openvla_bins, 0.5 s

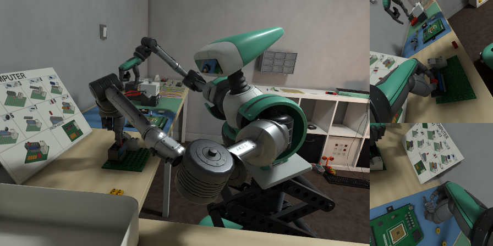R -256 -168 1061, -6 95 31, -84 13 -53, 25, tips 15 19 124, 15 74 125, 6 44 74, -10 40 66, -21 39 60. L -213 55 748, -7 94 34, 15 35 -92, 1, tips 15 -35 123, 16 -59 125, 6 -45 63, -10 -42 56, -22 -42 51. Base. Camera 379, 6 -95 -31

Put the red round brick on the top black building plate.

128 128 128 128 128 128 64 128 128 128 128 128 128 128 128 128 128 128 128 128 128 128 129 124 126 128 128 128 0 127 135 132 126 121 133 128 128 128 128 128 128 128 128 128 128 128 128
